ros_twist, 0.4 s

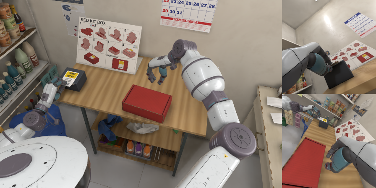R 892 -109 968, -2 -1 -100, 28 96 -1, 19, tips 21 38 153, 30 77 155, 6 77 154. L 773 396 898, 94 1 -35, -35 0 -94, 0, tips 22 -51 152, 29 -68 154, 6 -69 155. Base. Camera 75 -253 1720, 67 18 -72, 28 -96 2

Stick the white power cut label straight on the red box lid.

right_twist: {linear: {x: 0.000, y: 0.000, z: 0.000}, angular: {x: 0.00, y: 0.00, z: 0.00}}
right_gripper: {position: 0.019}
right_thumb: {thumb_x: 0.000, thumb_y: 0.000, thumb_z: 0.000}
right_index: {index_x: 0.000, index_y: 0.000, index_z: 0.000}
right_middle: {middle_x: 0.000, middle_y: 0.000, middle_z: 0.000}
left_twist: {linear: {x: -0.074, y: -0.016, z: 0.142}, angular: {x: 0.00, y: 0.00, z: 0.00}}
left_gripper: {position: 0.000}
left_thumb: {thumb_x: 0.000, thumb_y: 0.000, thumb_z: 0.000}
left_index: {index_x: 0.000, index_y: 0.000, index_z: 0.000}
left_middle: {middle_x: 0.000, middle_y: 0.000, middle_z: 0.000}
cmd_vel: {linear: {x: -0.002, y: 0.000}, angular: {z: 0.004}}
